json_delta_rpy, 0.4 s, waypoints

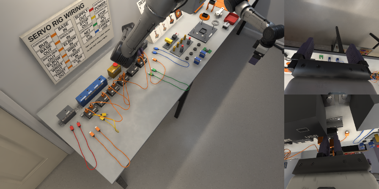R -203 -127 846, 47 0 -88, 0 100 0, 15. L 402 198 944, 0 0 -100, 0 -100 0, 94. Base. Camera 340 -798 1760, -32 40 -86, 79 62 0

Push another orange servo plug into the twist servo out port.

{"right": {"position": {"x": -0.2, "y": -0.4, "z": -10.7}, "rotation": {"roll": 0.2, "pitch": -0.3, "yaw": 0.0}, "grip": 0.00}, "left": {"position": {"x": 0.5, "y": -0.4, "z": -0.2}}, "base": {"forward": -0.1, "left": 0.2, "turn_left": 0.0}}
